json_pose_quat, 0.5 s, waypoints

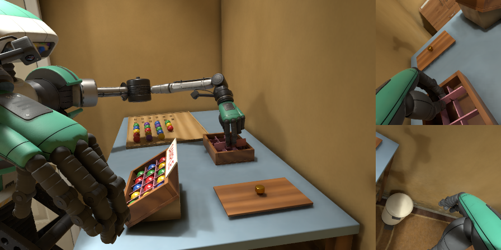R 519 -377 216, 0 0 -100, 100 0 0, 96, tips 15 -12 123, 21 106 124, 4 106 125, -13 107 122, -28 104 102. L 658 282 61, 9 -5 -99, -34 94 -8, 0, tips 15 -41 124, 24 -54 126, 6 -54 125, -10 -41 57, -22 -42 51. Base. Camera 700 -593 377, -20 94 -28, 98 19 -5
{"right": {"position": [0.519, -0.377, 0.216], "rotation": [0.000, -0.707, -0.707, 0.000], "gripper": 0.096, "thumb": [0.015, -0.012, 0.123], "index": [0.021, 0.106, 0.124], "middle": [0.004, 0.106, 0.125], "ring": [-0.013, 0.107, 0.122], "little": [-0.028, 0.104, 0.102]}, "left": {"position": [0.658, 0.282, 0.061], "rotation": [0.041, -0.175, 0.983, -0.032], "gripper": 0.000, "thumb": [0.015, -0.041, 0.124], "index": [0.024, -0.054, 0.126], "middle": [0.006, -0.054, 0.125], "ring": [-0.010, -0.041, 0.057], "little": [-0.022, -0.042, 0.051]}, "base": [0.000, 0.000, 0.000]}

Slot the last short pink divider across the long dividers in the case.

{"left": {"position": [0.660, 0.282, 0.049], "rotation": [0.007, -0.176, 0.984, -0.039], "thumb": [0.016, -0.052, 0.121], "index": [0.023, -0.048, 0.124], "middle": [0.006, -0.049, 0.122], "little": [-0.021, -0.041, 0.051]}}
